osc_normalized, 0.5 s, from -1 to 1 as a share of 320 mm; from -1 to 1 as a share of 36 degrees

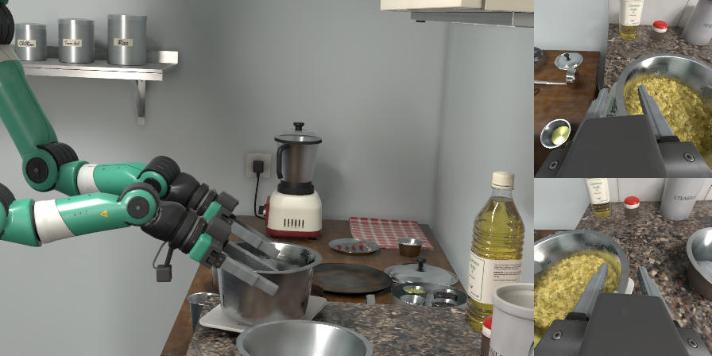R 583 -131 256, 86 8 -50, 1 -99 -13, 46. L 583 40 259, 86 -8 -50, -1 -99 14, 46. Base. Camera 602 -1451 683, -2 98 -19, 100 3 4

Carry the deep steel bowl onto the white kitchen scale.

[-0.021, -0.001, 0.111, -0.003, -0.102, 0.000, -0.16, -0.024, 0.001, 0.110, 0.001, -0.109, -0.001, -0.16, 0.000, 0.000, 0.000]
